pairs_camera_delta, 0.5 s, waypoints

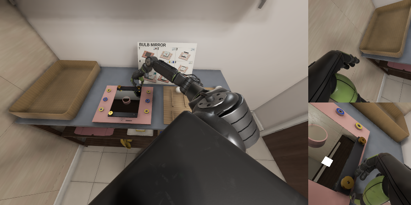R -122 -138 795, -1 58 82, -99 -10 6, 32, tips 15 23 124, 24 71 125, 6 71 125, -10 40 66, -22 39 59. L -488 63 160, 0 57 82, 69 59 -41, 96, tips 15 12 123, 21 -106 124, 4 -106 125, -13 -107 122, -28 -104 102. Base. Head -44 55. Camera 618, 0 -57 -82

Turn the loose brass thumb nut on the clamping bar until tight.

R: position x=+10 y=+30 z=-22 rotation rx=+0.2 ry=+0.0 rz=+0.0 grip=-1 thumb thumb_x=+1 thumb_y=+1 thumb_z=+0 index index_x=+0 index_y=+0 index_z=+0 middle middle_x=+0 middle_y=+0 middle_z=+0 ring ring_x=+0 ring_y=+0 ring_z=+0 little little_x=+0 little_y=+0 little_z=+0 | L: position x=+0 y=+1 z=-2 rotation rx=+0.1 ry=+0.0 rz=+0.0 | base forward=+0 left=+0 turn_left=+0.0 | head pan=+0.2 tilt=+0.0
